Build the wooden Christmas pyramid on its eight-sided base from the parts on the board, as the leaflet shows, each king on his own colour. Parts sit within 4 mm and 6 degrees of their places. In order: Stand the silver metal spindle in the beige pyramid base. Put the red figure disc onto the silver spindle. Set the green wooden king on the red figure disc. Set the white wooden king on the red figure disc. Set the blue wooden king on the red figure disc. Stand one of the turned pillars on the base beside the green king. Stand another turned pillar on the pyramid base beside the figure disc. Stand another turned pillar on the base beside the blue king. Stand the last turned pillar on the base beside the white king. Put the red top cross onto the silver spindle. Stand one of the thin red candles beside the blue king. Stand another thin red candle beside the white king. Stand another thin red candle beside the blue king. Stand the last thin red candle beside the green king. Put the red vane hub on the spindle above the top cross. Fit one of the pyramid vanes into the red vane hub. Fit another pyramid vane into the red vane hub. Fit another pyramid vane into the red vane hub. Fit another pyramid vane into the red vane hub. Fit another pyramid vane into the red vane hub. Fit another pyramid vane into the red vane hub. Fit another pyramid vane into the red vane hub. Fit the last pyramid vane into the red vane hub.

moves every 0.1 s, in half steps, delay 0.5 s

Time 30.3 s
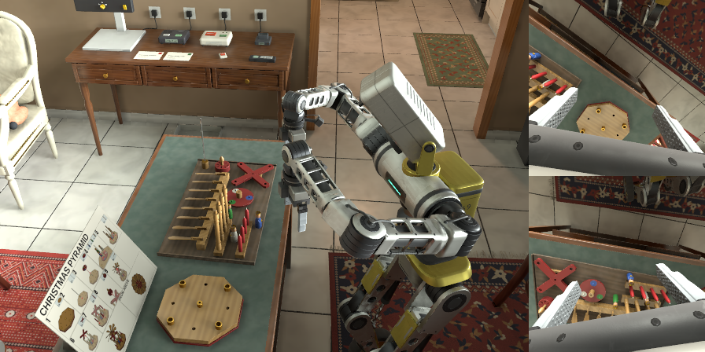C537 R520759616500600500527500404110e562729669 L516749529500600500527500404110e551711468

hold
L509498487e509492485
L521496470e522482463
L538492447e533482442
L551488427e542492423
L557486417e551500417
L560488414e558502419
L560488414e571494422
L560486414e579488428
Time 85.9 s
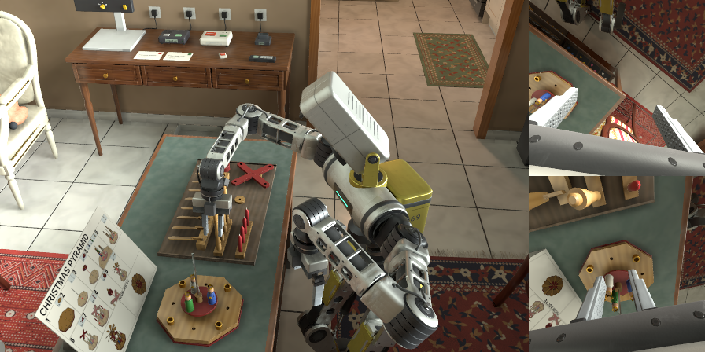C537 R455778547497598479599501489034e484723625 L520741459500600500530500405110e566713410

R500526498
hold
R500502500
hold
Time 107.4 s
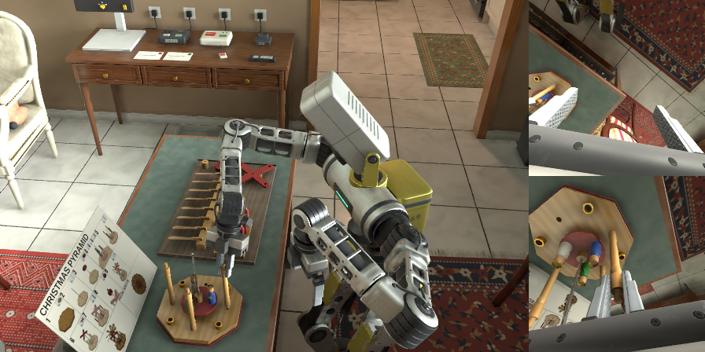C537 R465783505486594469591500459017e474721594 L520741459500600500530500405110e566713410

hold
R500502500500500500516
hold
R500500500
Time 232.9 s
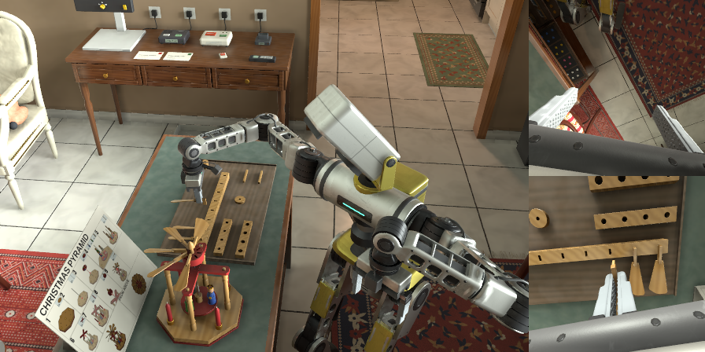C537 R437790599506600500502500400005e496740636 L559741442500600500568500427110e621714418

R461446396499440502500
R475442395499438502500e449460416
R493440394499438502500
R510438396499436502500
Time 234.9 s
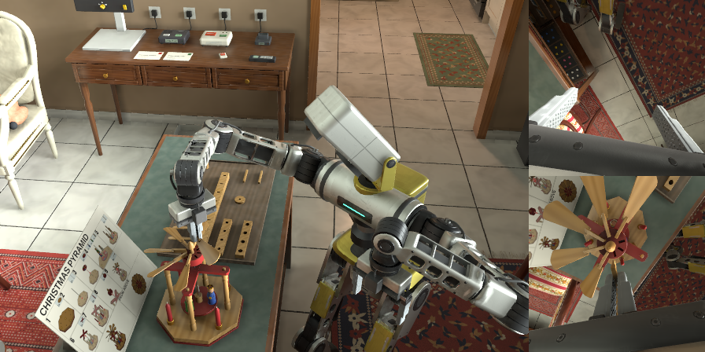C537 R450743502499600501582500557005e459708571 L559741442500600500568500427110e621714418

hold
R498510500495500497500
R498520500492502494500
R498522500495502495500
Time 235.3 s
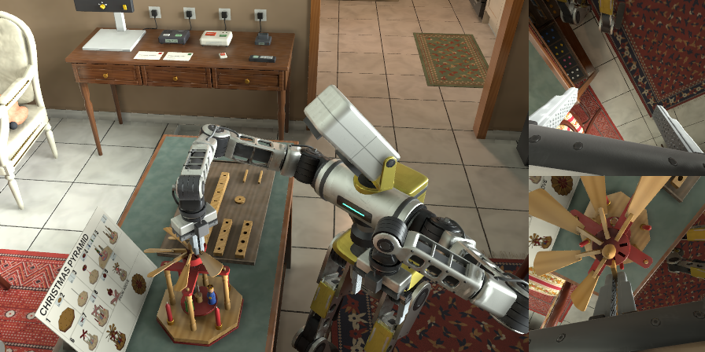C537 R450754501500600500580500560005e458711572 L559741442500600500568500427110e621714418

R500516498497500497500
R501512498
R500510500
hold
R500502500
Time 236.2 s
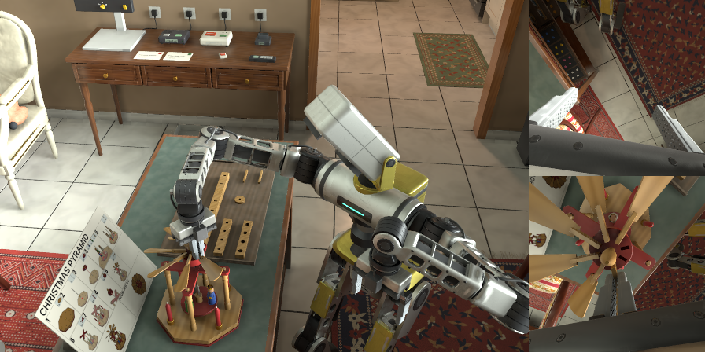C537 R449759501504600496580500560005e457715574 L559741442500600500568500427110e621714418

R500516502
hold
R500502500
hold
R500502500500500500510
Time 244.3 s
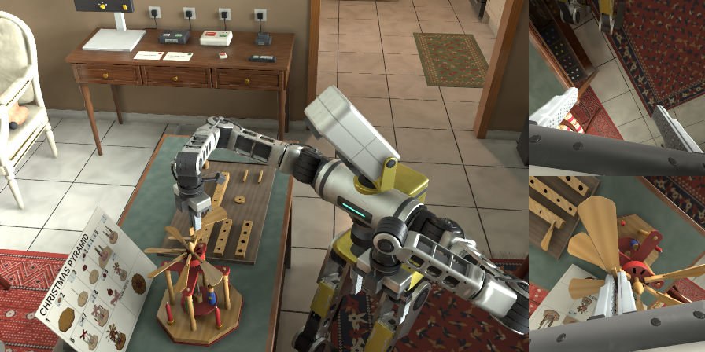C537 R447750520499600500564501423005e460715589 L559741442500600500568500427110e621714418

R516504473
R516512473500502502500
R512522482
R506522492498500500500
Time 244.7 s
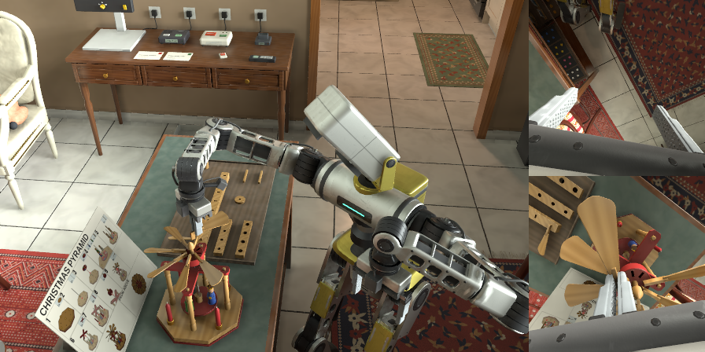C537 R448753519500600500560500420005e459716588 L559741442500600500568500427110e621714418

R501516498
R500512500
R500512500
hold
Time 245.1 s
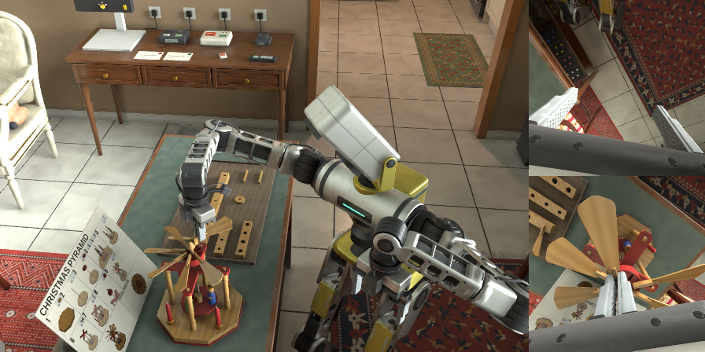C537 R450754515500600500560500420005e458715585 L559741442500600500568500427110e621714418

hold
hold
R500512500500498500500
R500522502
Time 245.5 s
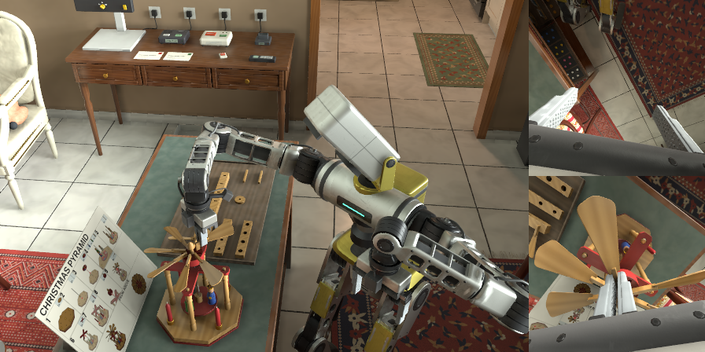C537 R451759514499600499560500420005e458717585 L559741442500600500568500427110e621714418

R500518502500498500500
hold
hold
hold
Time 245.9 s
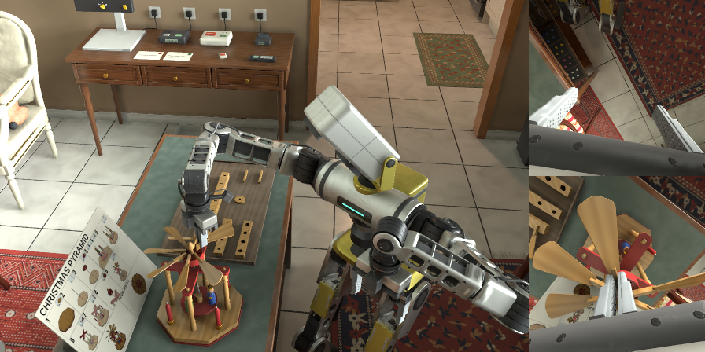C537 R451759514499600499560500420005e458717585 L559741442500600500568500427110e621714418

R500500500500500500510
R500500500500500500508
hold
hold
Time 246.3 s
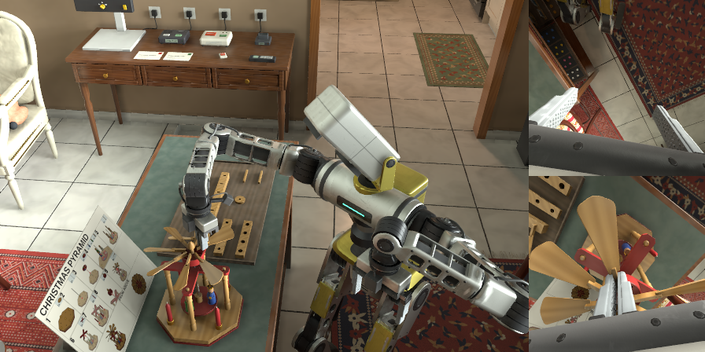C537 R451762514499600499561500421005e458718585 L559741442500600500568500427110e621714418

hold
hold
R500476500
R497454503
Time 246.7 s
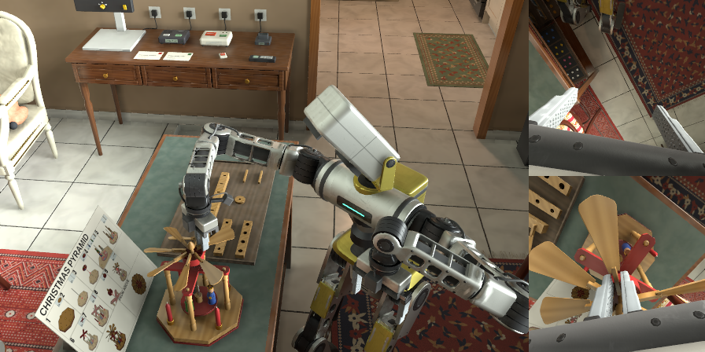C537 R451762514499600499561500421013e458718585 L559741442500600500568500427110e621714418

R480450520502508500500
R461464541501516498500e508490525
R440494565501526498500e512504548
R427524585501532498500
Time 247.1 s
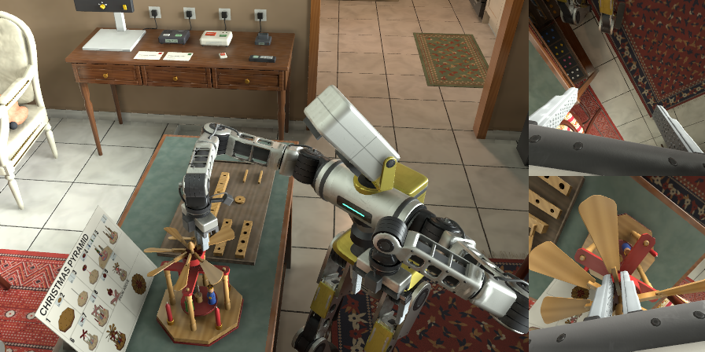C537 R451762514500600500561500421013e458718585 L559741442500600500568500427110e621714418

R427538595501534498500
R440540602501536498503
R462538609501538498500
R482540614501538498500
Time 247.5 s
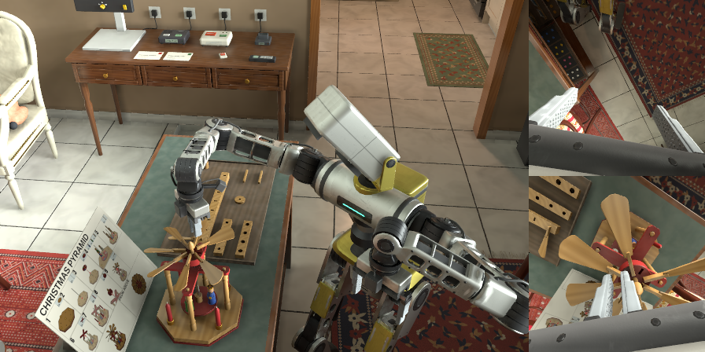C537 R447753518500600500556500417013e459716588 L559741442500600500568500427110e621714418

R501540617501536498500
R515544616501534498500
R523558604501532496500
R521576588501530496503
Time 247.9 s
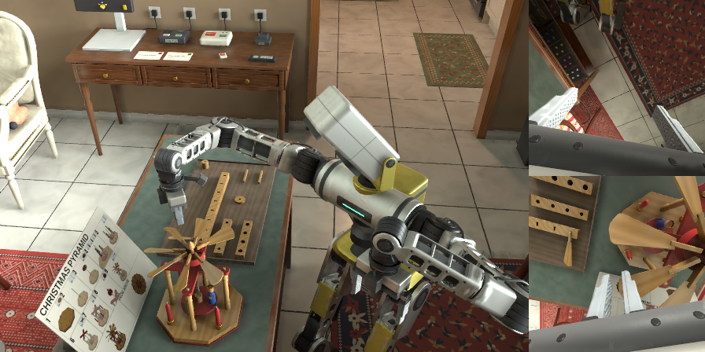C537 R431761542503600500529499404016e463722601 L559741442500600500568500427110e621714418

R513598557501522498500
R506614525500516500500e528518520
R504614507500510500500
R504604501500506500500
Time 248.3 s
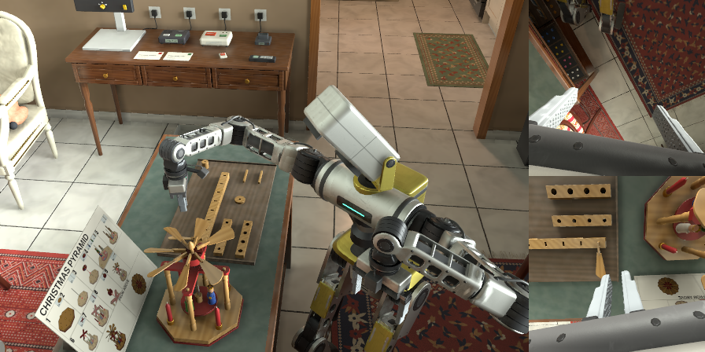C537 R432771567505600500502499400016e473732619 L559741442500600500568500427110e621714418

R504584501
R502560500
R502530500500500500500
hold
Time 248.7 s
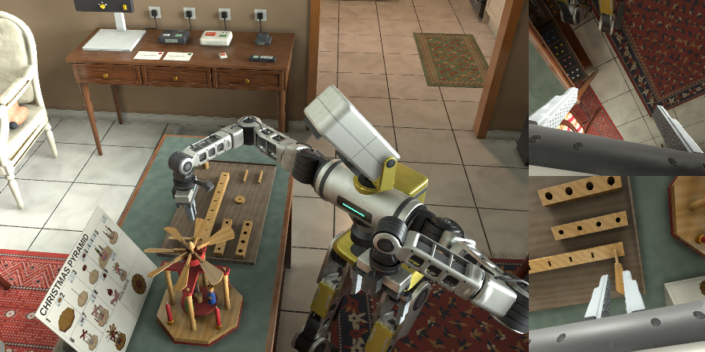C537 R434790578507600499487500401019e483738628 L559741442500600500568500427110e621714418

hold
hold
hold
R500512500
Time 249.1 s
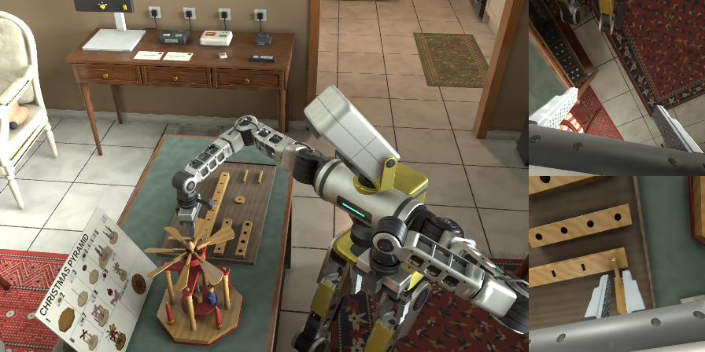C537 R435810578507600499485500401019e482737627 L559741442500600500568500427110e621714418

R500526500
R500530500
R502524500
R502514500
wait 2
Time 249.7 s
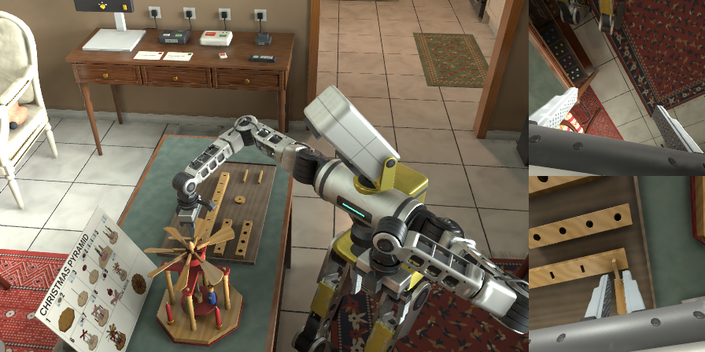C537 R435811578507600499484500401019e482737627 L559741442500600500568500427110e621714418

R500500500500500502481
hold
hold
hold
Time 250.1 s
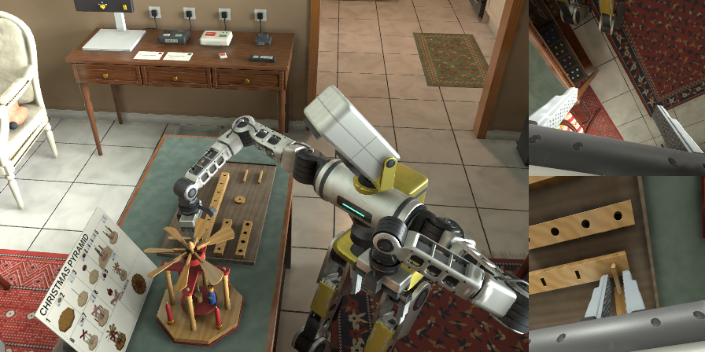C537 R436816578507600499485500401019e481737626 L559741442500600500568500427110e621714418

hold
hold
R500476500
R500448500
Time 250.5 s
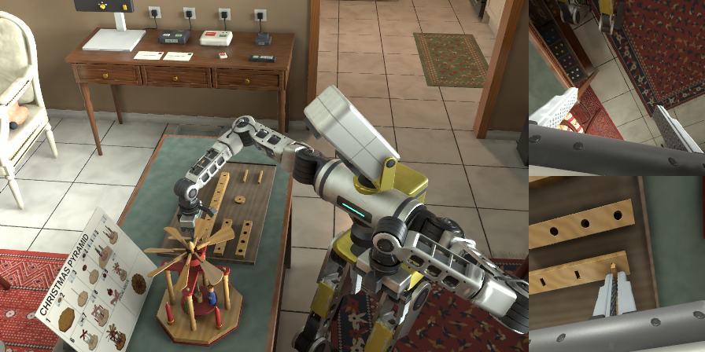C537 R436816578506600499485500401005e481737626 L559741442500600500568500427110e621714418

R500420500500492500500
R500400500500482498500e512510507
R500386500500472498500
R500378498500466500500
R498376490501456504500
R494378477500446508500
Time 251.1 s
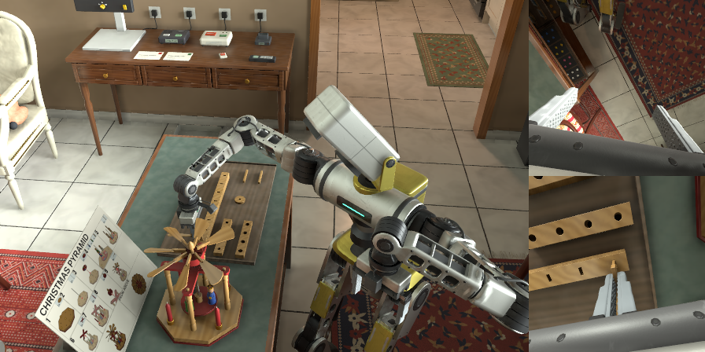C537 R436813578506600499485500401005e482737627 L559741442500600500568500427110e621714418

R489394457497438513500
R485412440494430516500
R482430428490426519500
R482446422484426519500
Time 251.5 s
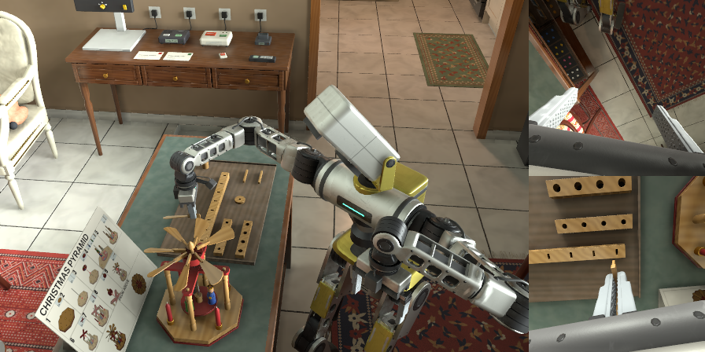C537 R436786578506600499504499400005e484738628 L559741442500600500568500427110e621714418

R483458420482426517500
R487464419481426515500
R495466417482426509500
R504466418485426504500e475466461
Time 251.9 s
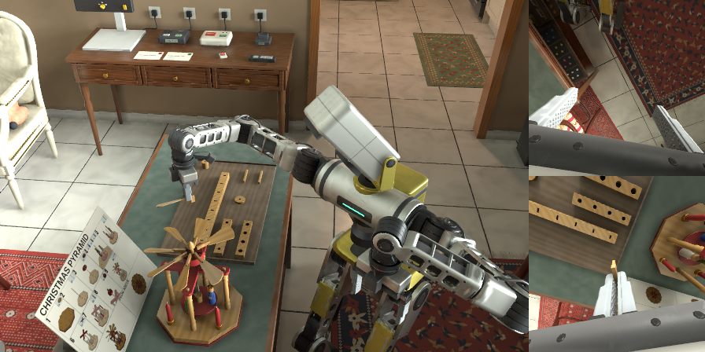C537 R434765571498600499541500409005e477734623 L559741442500600500568500427110e621714418

R513466422490424502500e471462452
R522462426497422503500
R531468430504422501500
R537468435509424502500
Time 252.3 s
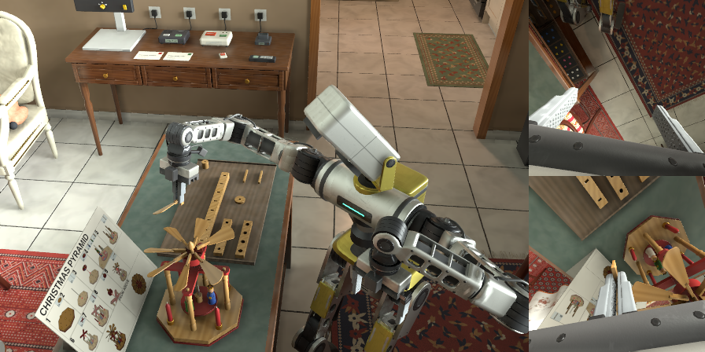C537 R430753554490598484584500446005e472729617 L559741442500600500568500427110e621714418

R544468439512426507500
R547468442515426511500e485460427
R548472446516426514500e492458428
R546478447515426517500e498460435
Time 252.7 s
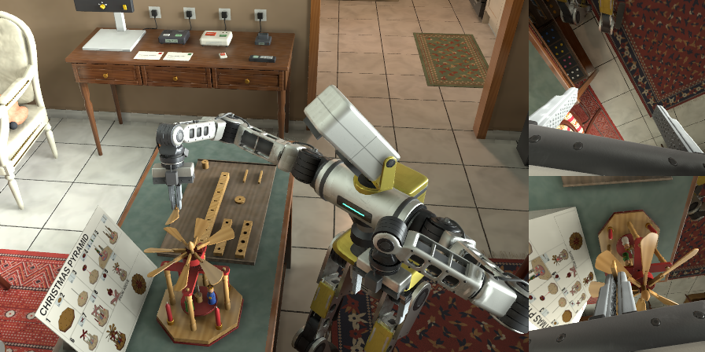C537 R432745535503596472600500509005e465722606 L559741442500600500568500427110e621714418

R545492449513426517500e502464444
R539510453508430516500e506468457
R524552467503442512500e502492483
R511588485501458504500e493520504
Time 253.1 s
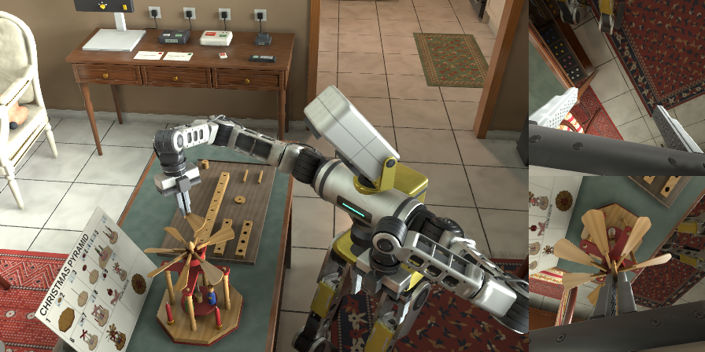C537 R442738521511598485579500562005e460714590 L559741442500600500568500427110e621714418

R503586497500478500500
R502562500498492500500
R500532500
hold
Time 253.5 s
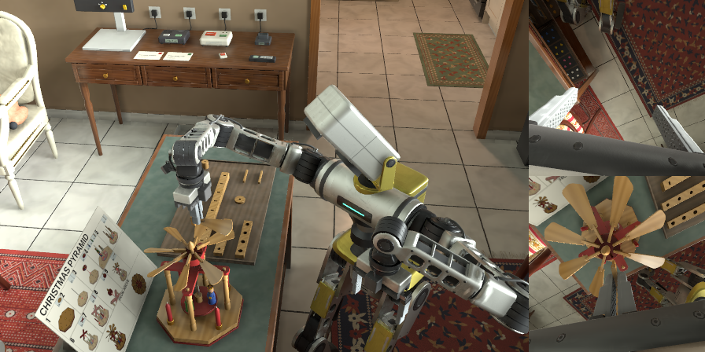C537 R451736509502600499534500594005e460706577 L559741442500600500568500427110e621714418

R500500500500500500500
hold
R500500500
R500510500
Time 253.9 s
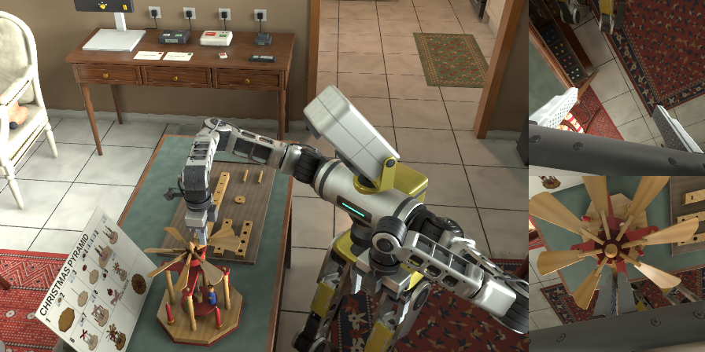C537 R453753507500600500514500599005e459711578 L559741442500600500568500427110e621714418

R500522500501502498500
R500522502
R498514500
R500512500
R500512500
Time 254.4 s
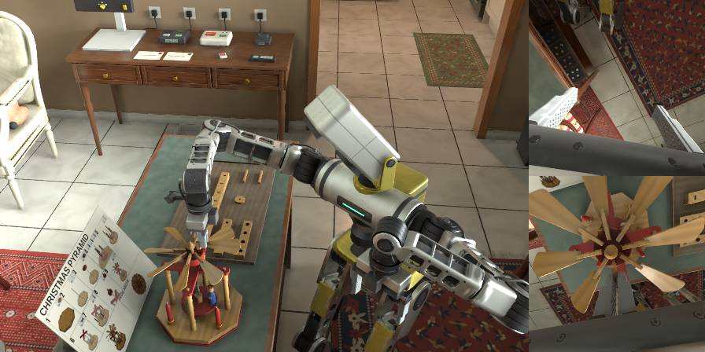C537 R453754507500600500513500599005e458711579 L559741442500600500568500427110e621714418

hold
hold
hold
R500512500
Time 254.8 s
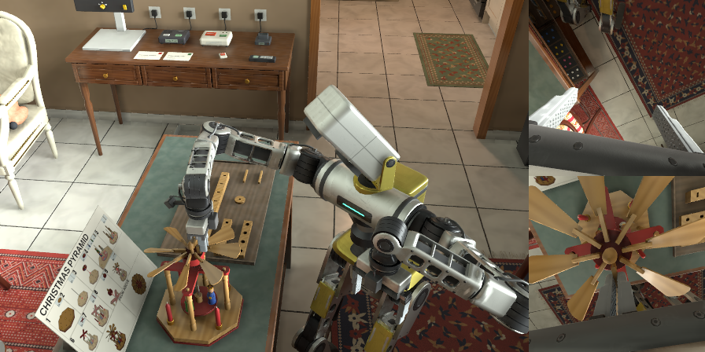C537 R453758507501600500514500599005e458713579 L559741442500600500568500427110e621714418

R500522500
R500516500
hold
hold
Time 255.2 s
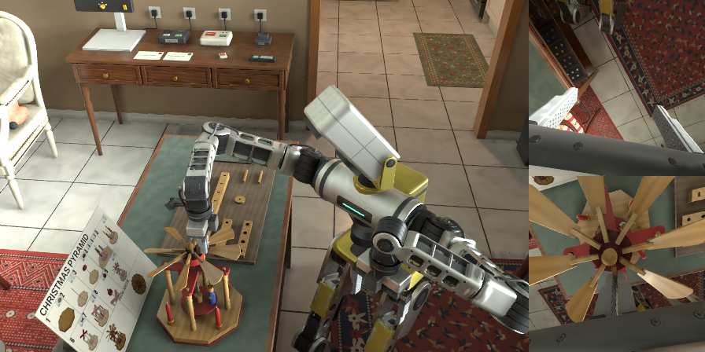C537 R453759507501600500514500599005e458714579 L559741442500600500568500427110e621714418

R500502500500500500510
R500502500500500500508
hold
hold
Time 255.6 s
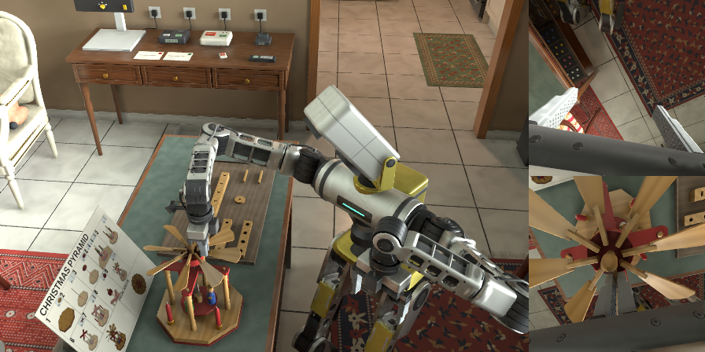C537 R453762507501600500514500599005e458715579 L559741442500600500568500427110e621714418

hold
hold
R500478500
R500456500500500500512e506478499
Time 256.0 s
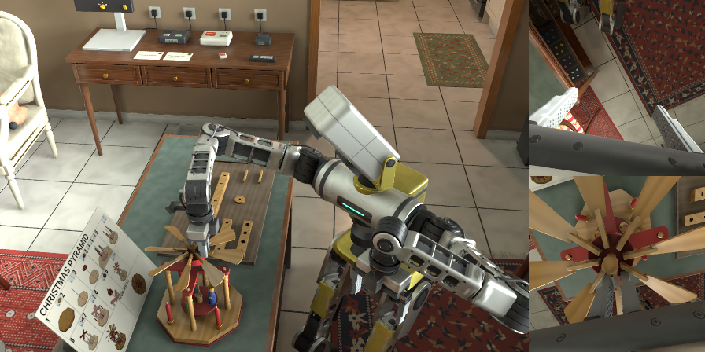C537 R453763507501600500514500599013e457715579 L559741442500600500568500427110e621714418

R502438500e509470496
R499430502500502500528e509472494
R486438508500504500500
R470458520500506500507
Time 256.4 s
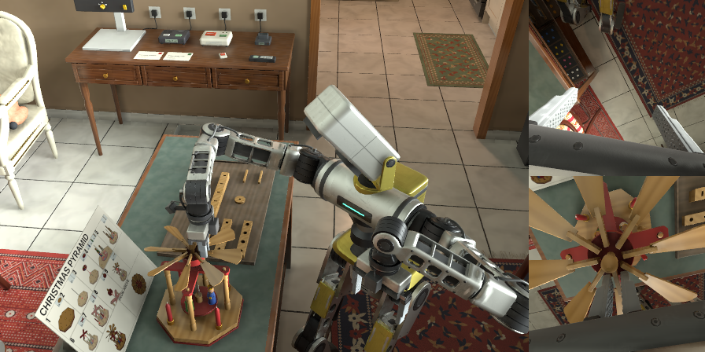C537 R453762508501600500514499599013e457715579 L559741442500600500568500427110e621714418

R444486539500512500500
R419510556500516500500
R407524563500518500500e502518539
R407528563500518500500
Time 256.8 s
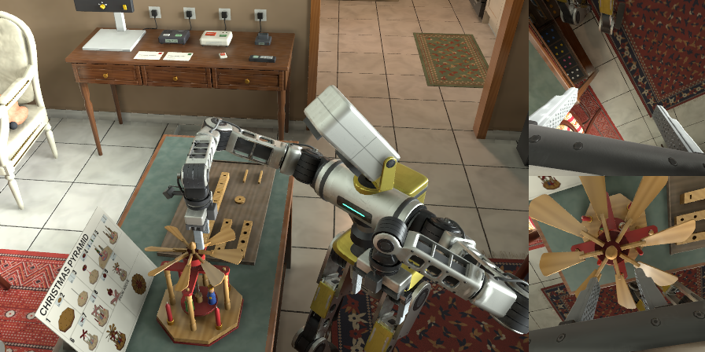C537 R453750508501600500515500599052e459709578 L559741442500600500568500427110e621714418

R409530563500516500500
R409534563500516502500
R410532560500516502500
R417528556500516502500
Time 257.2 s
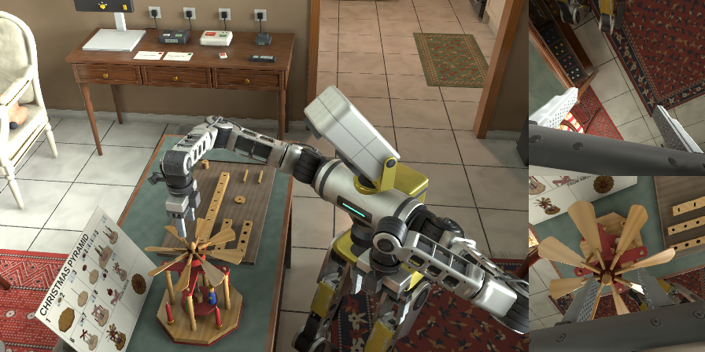C537 R439747518501600500525500597059e459711583 L559741442500600500568500427110e621714418

R437522543500512502500
R456514530500508502500e499498494
R479506514
R494500501
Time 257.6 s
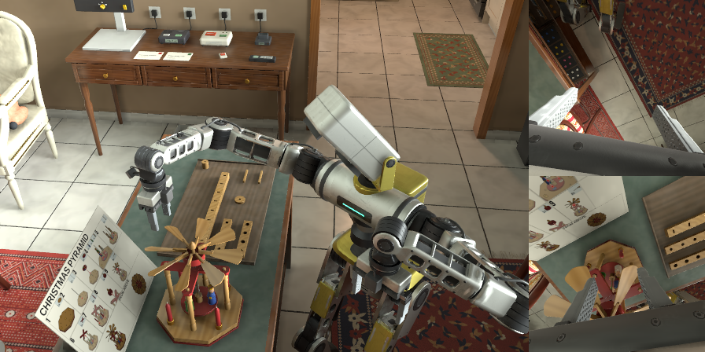C537 R421752530501600499535500594059e459715588 L559741442500600500568500427110e621714418

hold
hold
hold
hold
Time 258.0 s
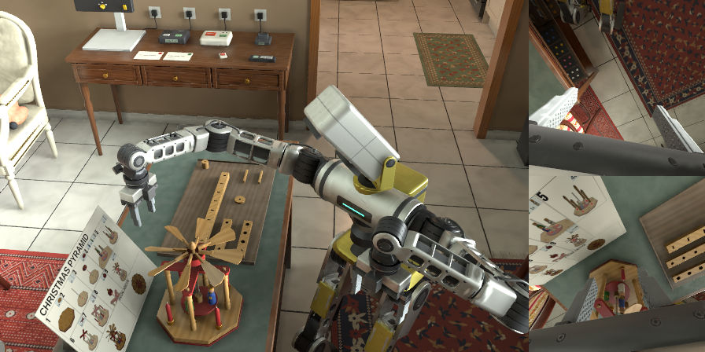C537 R407757540501600500544500590059e459717588 L559741442500600500568500427110e621714418

hold
hold
hold
hold
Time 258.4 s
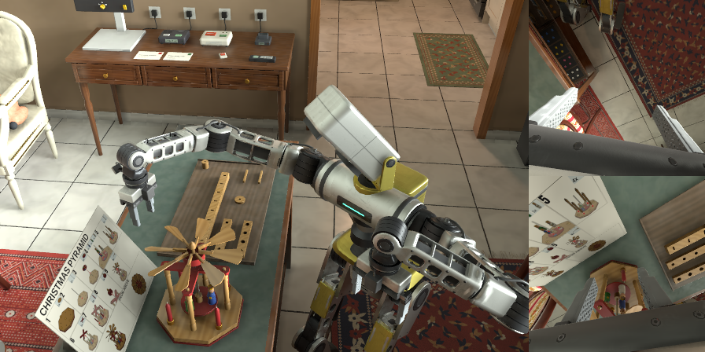C537 R406757540500600500544500590059e459717587 L559741442500600500568500427110e621714418

hold
hold
hold
hold
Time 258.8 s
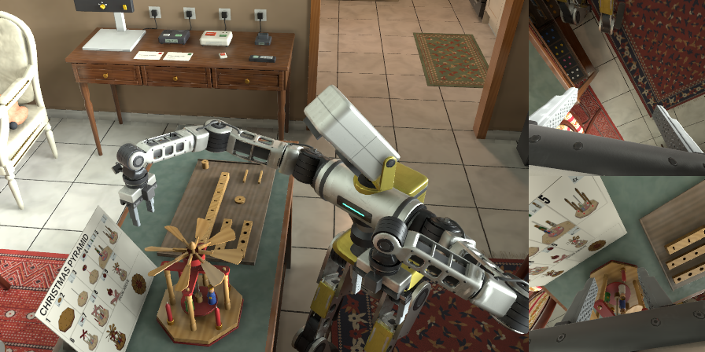C537 R406757540500600500544500590059e459717587 L559741442500600500568500427110e621714418

hold
hold
hold
hold
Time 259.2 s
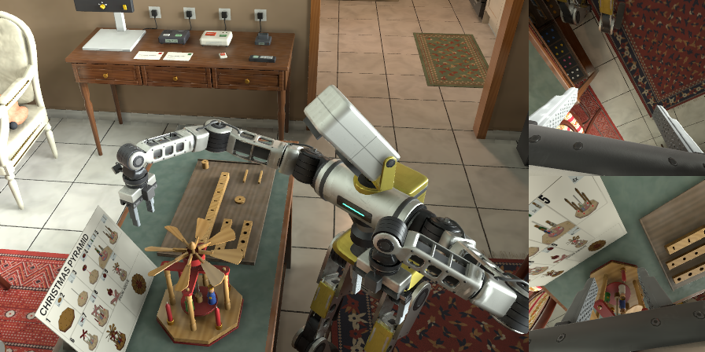C537 R406757540500600500544500590059e459717587 L559741442500600500568500427110e621714418

done
